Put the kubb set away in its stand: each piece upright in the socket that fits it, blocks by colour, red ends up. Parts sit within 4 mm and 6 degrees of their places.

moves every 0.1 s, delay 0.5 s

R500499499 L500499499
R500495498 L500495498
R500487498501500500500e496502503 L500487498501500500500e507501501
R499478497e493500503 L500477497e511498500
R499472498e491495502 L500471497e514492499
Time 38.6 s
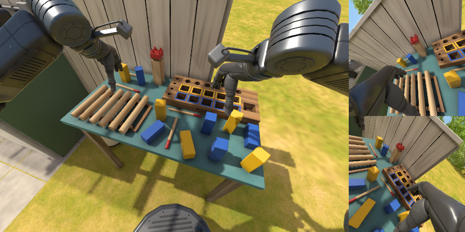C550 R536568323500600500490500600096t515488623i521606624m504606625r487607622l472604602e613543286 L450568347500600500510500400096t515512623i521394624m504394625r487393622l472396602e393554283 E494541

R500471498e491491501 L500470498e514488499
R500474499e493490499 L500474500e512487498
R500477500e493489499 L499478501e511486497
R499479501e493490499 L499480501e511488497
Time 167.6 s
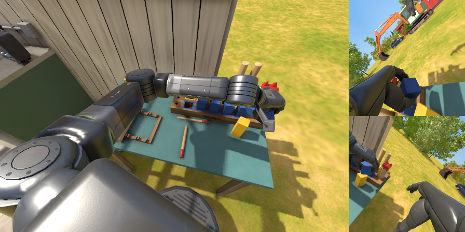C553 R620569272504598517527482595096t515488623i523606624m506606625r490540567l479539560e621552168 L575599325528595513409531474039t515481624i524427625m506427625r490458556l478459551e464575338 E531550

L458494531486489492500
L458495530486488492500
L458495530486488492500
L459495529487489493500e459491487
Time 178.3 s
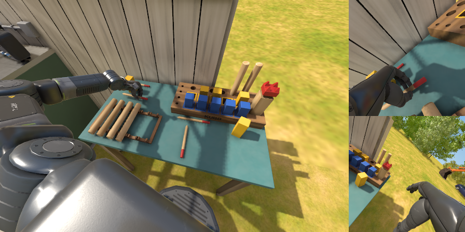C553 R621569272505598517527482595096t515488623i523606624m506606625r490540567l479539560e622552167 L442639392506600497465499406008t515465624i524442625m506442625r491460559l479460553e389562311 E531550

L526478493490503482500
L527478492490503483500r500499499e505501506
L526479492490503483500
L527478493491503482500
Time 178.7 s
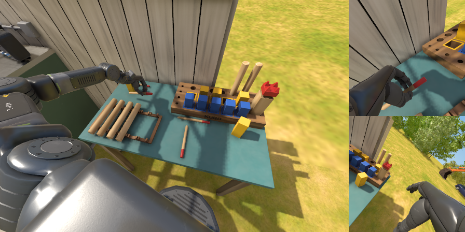C553 R621569272505598517527482595096t515488623i523606624m506606625r490540567l479539560e622552167 L453629388528595484460496408008t515465624i524442625m506442625r490459557l478459552e389561311 E531550

L526479493490503482500
L526479493490503483500
L527480492490503483500
L527480492491503483500
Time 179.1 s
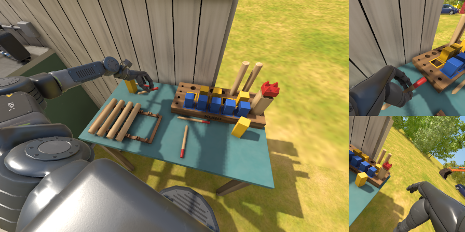C553 R621569272505598517527482595096t515488623i523606624m506606625r490540567l479539560e622552167 L465620385549582470455494411008t515465624i524442625m506442625r490458556l478458551e390562313 E531550

L527480492491503483500
L527479493491503483500
L527481492490503483500e511520504
L526483492490503482500e512526502
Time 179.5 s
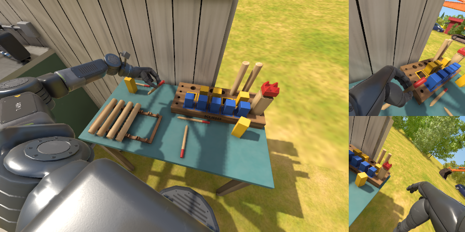C553 R621569272505598517527482595096t515488623i523606624m506606625r490540567l479539560e622552167 L476611381566562457450494414008t515465624i524442625m506442625r490458556l478458551e393566316 E531550

L525487492490503482500e515531501
L520494494491502483500e517534500
L515505496491502484500e520538497
L509518498492502486500e523539496
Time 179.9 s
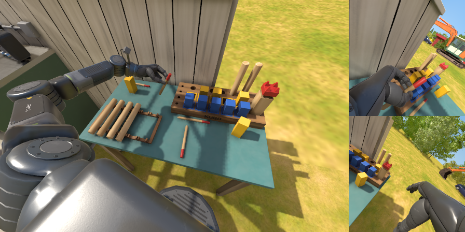C553 R621569272505598517527482595096t515488623i523606624m506606625r490540567l479539560e622552167 L488601378576539447444495417008t515465624i524442625m506442625r490458556l478458551e397572318 E531550

L504526499494502489500e524538494
L501523500497501494500e519528494
L500513499
hold
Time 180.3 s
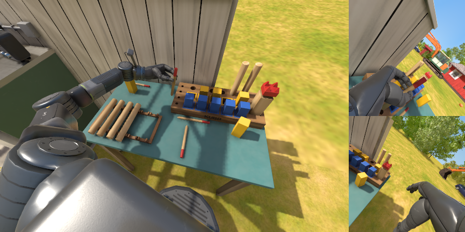C553 R621569272505598517527482595096t515488623i523606624m506606625r490540567l479539560e622552167 L496598375580512441441498419008t515465624i524442625m506442625r490458556l478458551e404585318 E531550

L500499499500500500500
hold
hold
hold
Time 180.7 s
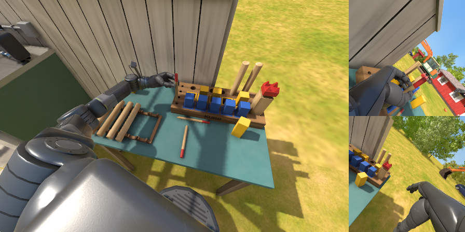C553 R621569272505598517527482595096t515488623i523606624m506606625r490540567l479539560e622552167 L497606375580500439439500420008t515465624i524442625m506442625r490458556l478458551e411597315 E531550

hold
L499499500
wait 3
L500502500500500499500
L500506501
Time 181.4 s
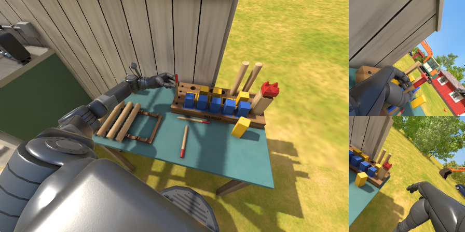C553 R621569272505598517527482595096t515488623i523606624m506606625r490540567l479539560e622552167 L497606374580500439439500420008t515465624i524442625m506442625r490458556l478458551e411597315 E531550

L500508500501500499500e508510498
L499509500e508511497
L500510499e508510497
L500510500e507507499
L499509500500500501500e506507499
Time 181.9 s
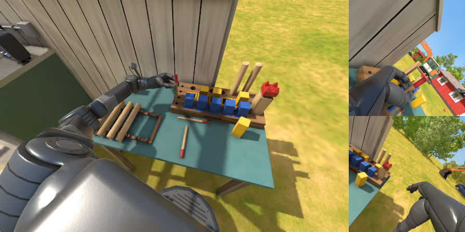C553 R621569272505598517527482595096t515488623i523606624m506606625r490540567l479539560e622552167 L497608375579500439439500421008t515465624i524442625m506442625r490458556l478458551e412598315 E531550

L498510501501500502500e506506499
L498511501502500503500e505503501
L499510501502500503500e504501502
L499509501e503501502
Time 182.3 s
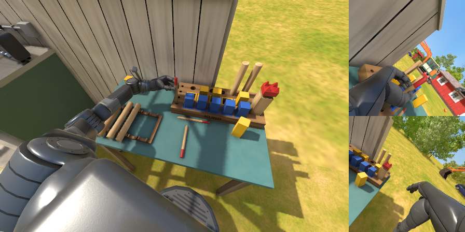C553 R621569272505598517527482595096t515488623i523606624m506606625r490540567l479539560e622552167 L497612375580500439439501420008t515465624i524442625m506442625r490458556l478458551e415601314 E531550

L499508501
L500507500501500500500
L500505500
L500503500499500498500
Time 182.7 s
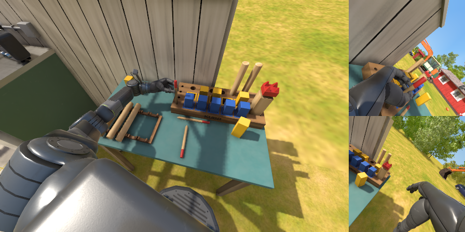C553 R621569272505598517527482595096t515488623i523606624m506606625r490540567l479539560e622552167 L496616375579504439439501421008t515465624i524442625m506442625r490458556l478458551e417603314 E531550

L499501500497500496500t500491497i499506498r500499499l500500499
L499501499497500497500
hold
L500500500
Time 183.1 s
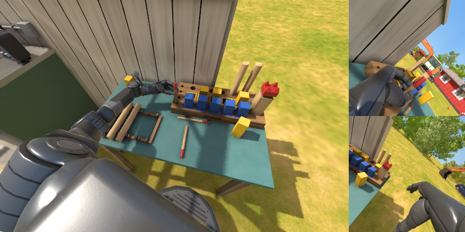C553 R621569272505598517527482595096t515488623i523606624m506606625r490540567l479539560e622552167 L496620375579505439439501421008t515465624i524442625m506442625r490458556l478458551e418604314 E531550

hold
hold
Lt500495499i499503499m500502499
Lt500499500i500501500m500500501
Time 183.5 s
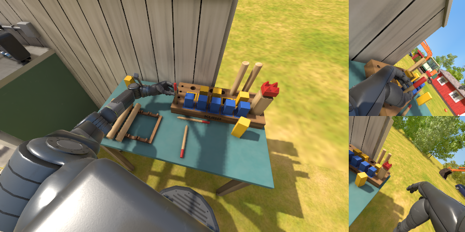C553 R621569272505598517527482595096t515488623i523606624m506606625r490540567l479539560e622552167 L496620375580500439439501420008t515465624i524442625m506442625r490457555l478458551e420605314 E531550

Lt500501500i500499500m500499500
Lt500501500i500498500m500498500
L500500500500500499500t500502500i500497500m500498500
Lt500503500i500497500m500497500
Lt500509500i500491500m500490500r500502503l500501503
Lt500514500i500486500m500486499r500502506
Lt500518500i500483500m500482500r500501504l501502506
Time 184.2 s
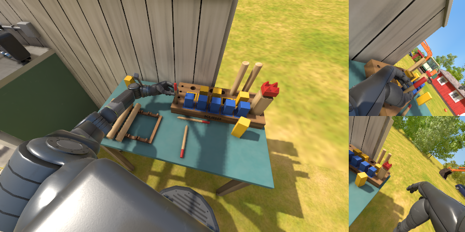C553 R621569272505598517527482595096t515488623i523606624m506606625r490540567l479539560e622552167 L496620375579500439439501421011t516467624i524441625m507441626r490457555l478458551e420605314 E531550

Lt500514500i500486500m500486500r500501507l501501503
hold
Li500496500l500500502
Lr500500502
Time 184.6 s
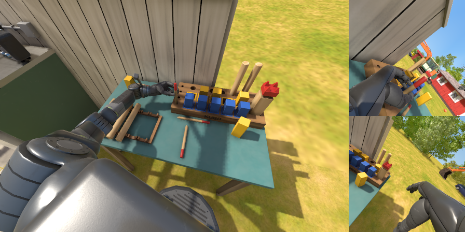C553 R621569272505598517527482595096t515488623i523606624m506606625r490540567l479539560e622552167 L496620375580499439439501420024t515473624i524434625m507434626r490459557l478459552e420605314 E531550

hold
L495496504l500500502
L485491511
L475487517502500503500
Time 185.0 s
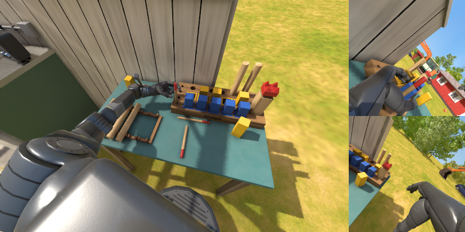C553 R621569272505598517527482595096t515488623i523606624m506606625r490540567l479539560e622552167 L496620375579499439439501420056t515489624i524418625m507418625r490460565l479460556e420605314 E531550

L468486520504499508500l501500501
L466488520507498513500
L468492517508497516500
L472494514509497517500
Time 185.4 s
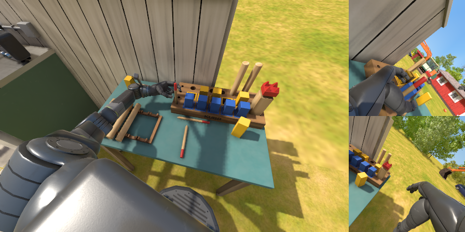C553 R621569272505598517527482595096t515488623i523606624m506606625r490540567l479539560e622552167 L495619376579499439439501421057t515490624i524417625m507417625r490460566l478461558e420604315 E531550

L473494514510497518500
L474494514510497518500
L473495514510497518500
L474495513510497517500
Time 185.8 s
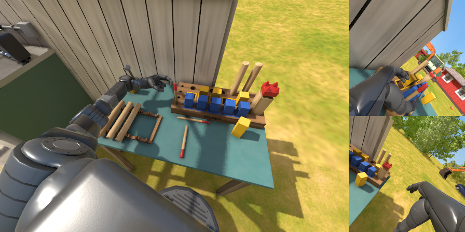C553 R621569272505598517527482595096t515488623i523606624m506606625r490540567l479539560e622552167 L482615385580514441441499419057t515490624i524417625m507417625r490460566l479461560e415595319 E531550

L474495513510497517500
L474495513510497517500
L474496513509497518500
L475496513509497518500
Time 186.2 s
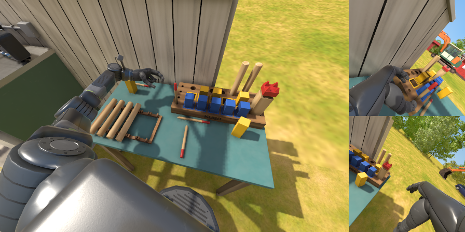C553 R621569272505598517527482595096t515488623i523606624m506606625r490540567l479539560e622552167 L471614391575541448445496417057t515490624i524417625m507417625r490460566l479461560e408587320 E531550

L475495513510497518500
L475495513510498517500
L475496513510497517500
L475497513509497518500
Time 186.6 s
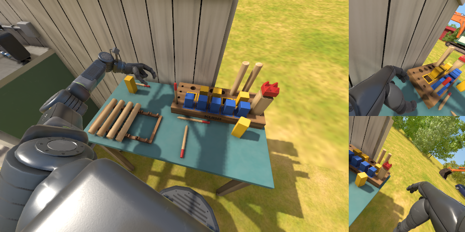C553 R621569272505598517527482595096t515488623i523606624m506606625r490540567l479539560e622552167 L459614397564564459450495414057t515490624i524417625m507417625r490460566l479461560e404580320 E531550

L475496513510497518500
L476496512510497517500
L475497512510497517500
L476497512509497517500e494489497
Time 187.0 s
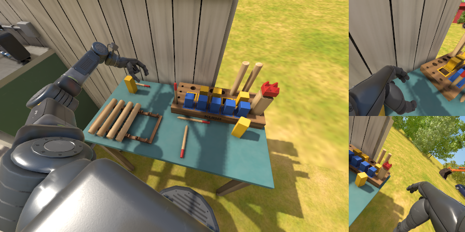C553 R621569272505598517527482595096t515488623i523606624m506606625r490540567l479539560e622552167 L448613403547583471454495411057t515490624i524417625m507417625r490460566l479461560e400574320 E531550

L477497512509497517500
L480500511508498515500
L485507508506498511500
L491509505504499507500
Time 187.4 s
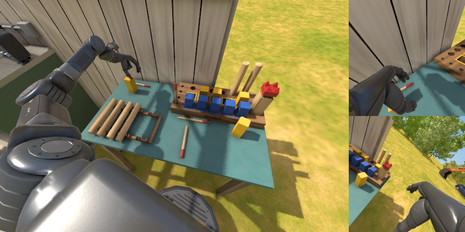C553 R621569272505598517527482595096t515488623i523606624m506606625r490540567l479539560e622552167 L437612409526596485459497409057t515490624i524417625m507417625r490460566l479461560e398570319 E531550

hold
hold
L501499499
hold
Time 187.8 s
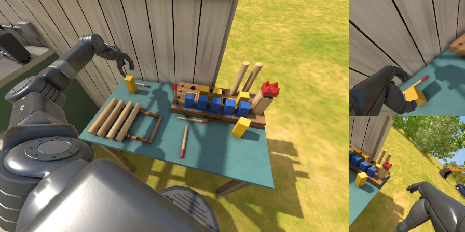C553 R621569272505598517527482595096t515488623i523606624m506606625r490540567l479539560e622552167 L427613414504600498463499407057t515490624i524417625m507417625r490460566l479461560e397567318 E531550

hold
hold
L501509499
L501518499500499500500
L501523499
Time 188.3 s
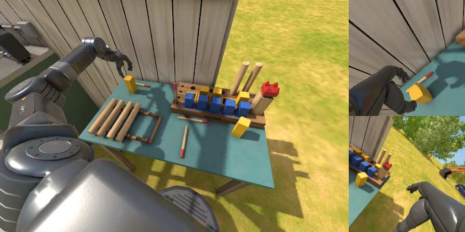C553 R621569272505598517527482595096t515488623i523606624m506606625r490540567l479539560e622552167 L425615415500600500464500407057t515490624i524417625m507417625r490460566l479461560e396568318 E531550

L501519500
L501515500
L501511500
L500506499
hold
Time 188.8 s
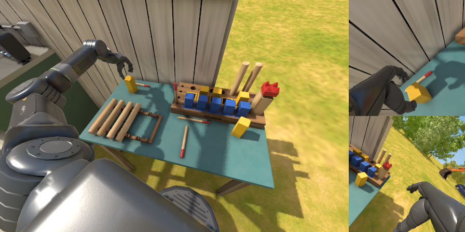C553 R621569272505598517527482595096t515488623i523606624m506606625r490540567l479539560e622552167 L425620415500600500464500407057t515490624i524417625m507417625r490460566l479461560e397570318 E531550

hold
hold
L501499500t500496500i500503500m500503500
Lt500494500i500505500m500505500
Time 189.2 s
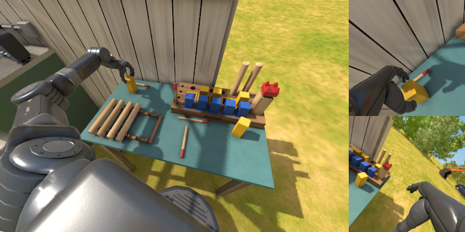C553 R621569272505598517527482595096t515488623i523606624m506606625r490540567l479539560e622552167 L426626415500600500464500407057t515490624i524417625m507417625r490460566l479461560e397571318 E531550

Li500505500m500505500
Lt499495500i500505500m500505500
Li500505500m500505500
Lt500496500i500505500m500505500
Lt500501500i500505500m500505500
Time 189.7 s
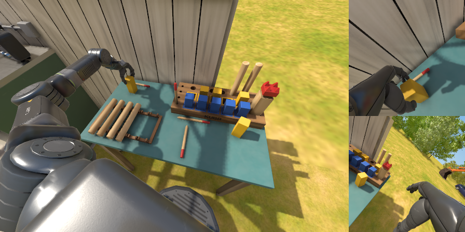C553 R621569272505598517527482595096t515488623i523606624m506606625r490540567l479539560e622552167 L426626415500600500464500407054t515488624i524418625m507419625r490460566l479461560e397571318 E531550

Lt501493499i499503499m500503499r500500499l500500499
Lt501484497i499506499m500506498r500500497l500500497
Lt502476495i499508498m499508497
L501497500r500500497l501500497
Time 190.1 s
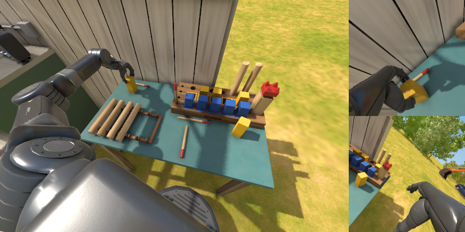C553 R621569272505598517527482595096t515488623i523606624m506606625r490540567l479539560e622552167 L426626415500600500465500407043t515483624i524425625m507425626r490460566l479461560e397571318 E531550

L504487499i499511498m499511497r500500497l501500498
L510475497i499512498l500500498
L523470493r500500497l500500498
L537473489500499500500
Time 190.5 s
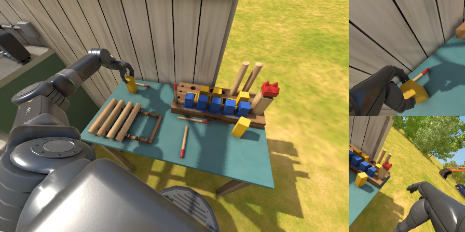C553 R621569272505598517527482595096t515488623i523606624m506606625r490540567l479539560e622552167 L426626415500600500464500407040t515482624i523426625m507426625r490460564l479461558e397571318 E531550

L545474487t501478495i499511498r500500497l500499498
L548474487
L550474487500499500500
L551474486r499499499l500499498
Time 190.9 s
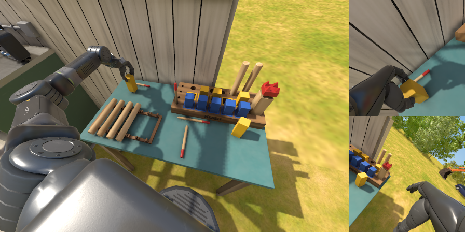C553 R621569272505598517527482595096t515488623i523606624m506606625r490540567l479539560e622552167 L428620414500600500465500406039t515481624i523426625m506426625r491460561l479460555e396569317 E531550

L550474486499499500500e517501514
L550474486499499500500
L549475486500499500500r500498499l500499499
L550475486
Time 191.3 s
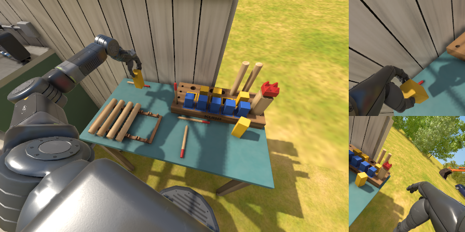C553 R621569272505598517527482595096t515488623i523606624m506606625r490540567l479539560e622552167 L446610409500600500466500406039t515481624i523426625m506426625r491460558l479460553e399569320 E531550

L550476486500499500500
L550478486
L552482485500499500500
L553485485500499500500
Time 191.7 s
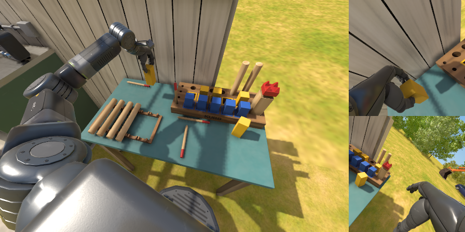C553 R620568272505598517527483595096t515488623i523606624m506606625r490540567l479539560e622552167 L467599403500600500467500405039t515481624i523426625m506426625r490459557l478459551e407570326 E531550

L554489484
L553492484500499500500e541497512
L554496484e542497510
L553499485500499500500
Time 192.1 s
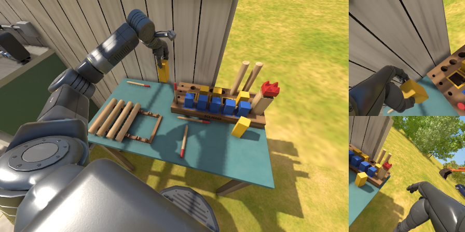C553 R620568272505598517527482595096t515488623i523606624m506606625r490540567l479539560e622552167 L487591398500600500469500405039t515481624i523426625m506426625r490458556l478458551e421571333 E531550

L553503485500499500500
L553503485
L553505484500499499500
L553505484
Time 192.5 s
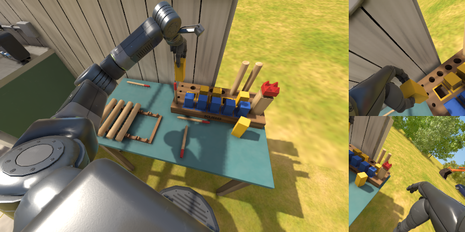C553 R620569272505598517527482595096t515488623i523606624m506606625r490540567l479539560e621552167 L509587391500600500470500405039t515481624i523426625m506426625r490458556l478458551e438570339 E531550

L553506484501499499500
L552508485501499500500e546495491
L551511485e545493489
L548515486500499500500
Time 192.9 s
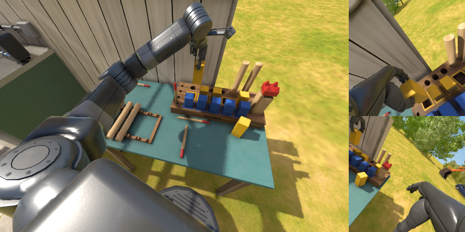C553 R620569272505598517527483595096t515488623i523606624m506606625r490540567l479539560e621552167 L532588385499600500471499404039t515481624i523426625m506426625r490458556l478458551e457570339 E531550

L537526488500499499500
L525534492
L511536496t500478495m500511497r500499499
L502530499
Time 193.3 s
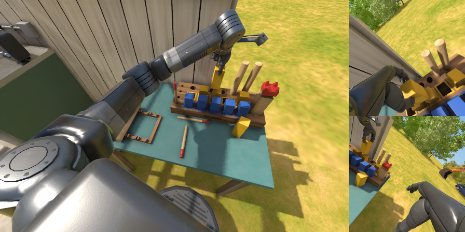C553 R620569272505598517527482595096t515488623i523606624m506606625r490540567l479539560e621552167 L554592379499600500473500404039t515481624i523426625m506426625r490458556l478458551e476569336 E531550

L498518500
hold
hold
hold
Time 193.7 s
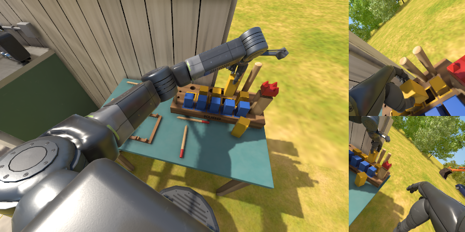C553 R620569272504598517527483595096t515488623i523606624m506606625r490540567l479539560e621552168 L568604375500600500474500404039t515481624i523426625m506426625r490458556l478458551e486573331 E531550

hold
hold
L498498500t503478496
hold
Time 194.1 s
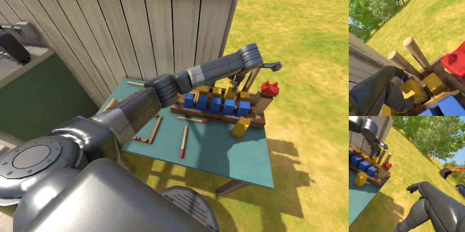C553 R620569272505598517527482595096t515488623i523606624m506606625r490540567l479539560e621552167 L569611374500600500474500404039t513481624i523426625m506426625r490457556l478458550e486576330 E531550

L498498499
hold
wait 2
L499501500500500501500
L499504500499500501500
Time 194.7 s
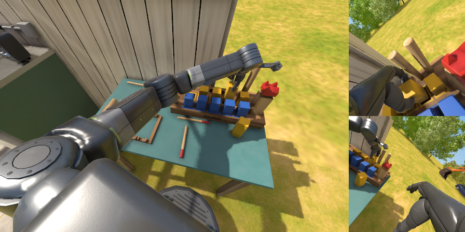C553 R620569272504598517527482595096t515488623i523606624m506606625r490540567l479539560e621552167 L568611374500600500474500404039t514481624i523426625m506426625r490457556l478458550e485576330 E531550

L499505499
L499505499
L499505499
L499506500
L499508500
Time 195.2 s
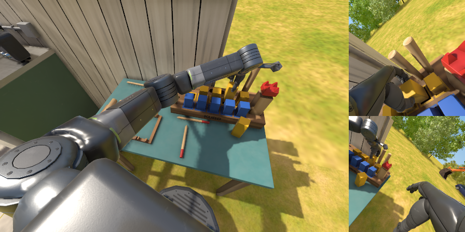C553 R620569272504598517527482595096t515488623i523606624m506606625r490540567l479539560e621552167 L568612375499600500474499404039t514481625i523426625m506426625r490457556l478458550e486576330 E531550

L498510500
L498513499
L498514500
L499514500
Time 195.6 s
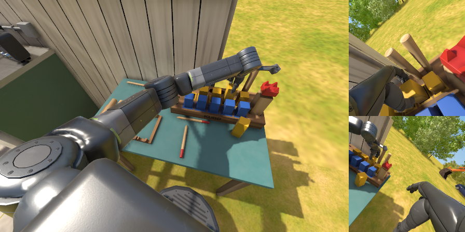C553 R620569272504598517527482595096t515488623i523606624m506606625r490540567l479539560e621552167 L568614374499600499474499404039t514481625i523426625m506426625r490457556l478458550e486577330 E531550

L499512499
L499507499
hold
hold
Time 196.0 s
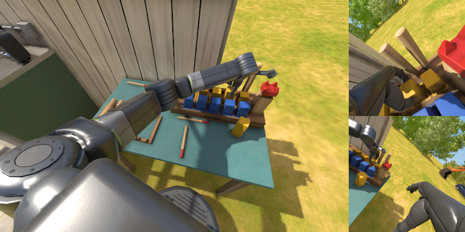C553 R620569272504598517527482595096t515488623i523606624m506606625r490540567l479539560e621552167 L568620374499600499474499404039t514481625i523426625m506426625r490457556l478458550e486580329 E531550

Lt502483497i499508499m500508498
L499496500t501494499i500503499m500503499
L499486500t500501500i500499500m500499500
L499476497t500501500i500499500m500499500e499488505
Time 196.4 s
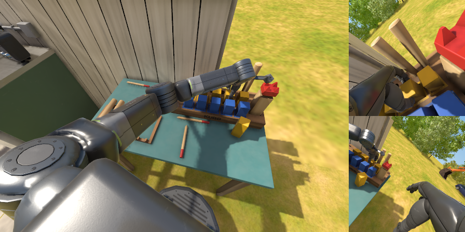C553 R620569272504598517527482595096t515488623i523606624m506606625r490540567l479539560e621552168 L568624374499600499474499404039t514481625i523426625m506426625r490457556l478458550e486582328 E531550

L500471486500503500500t500501500i500498500m500498500
L502475471500506500500t500502500i500498500m500498500
L504484458500509500500t500505500i500494500m500494500r500501502l500501501
L504493450500510500500t500507500i500493500m500493500r500502506l501502505
L504498447500511500500r500501504l500502504
L505499447500511500500r500503504l501502506
